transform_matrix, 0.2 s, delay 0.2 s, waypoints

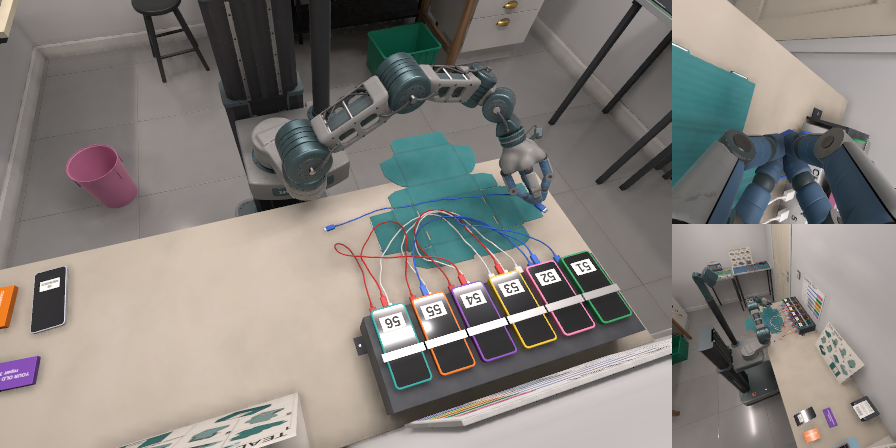R 429 607 912, 69 32 -64, 71 -45 54, 0, tips 0 -8 158, 10 0 159, 0 8 158, -10 0 158. Base. Camera 779 -64 1668, -47 17 -86, 29 96 2
matrix: 0.114 0.712 0.693 0.429 0.833 -0.448 0.323 0.607 0.541 0.541 -0.644 0.912; gripper: 0.000; thumb: 0.000 -0.008 0.158; index: 0.010 0.000 0.159; middle: 0.000 0.008 0.158; ring: -0.010 0.000 0.158
base: 0.000 0.000 0.000

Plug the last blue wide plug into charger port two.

matrix: 0.307 0.584 0.751 0.476 0.783 -0.604 0.150 0.585 0.541 0.542 -0.643 0.898; thumb: 0.000 0.022 0.136; index: -0.033 0.000 0.122; middle: 0.000 -0.033 0.122; ring: 0.032 0.000 0.123
base: 0.000 0.000 -0.001
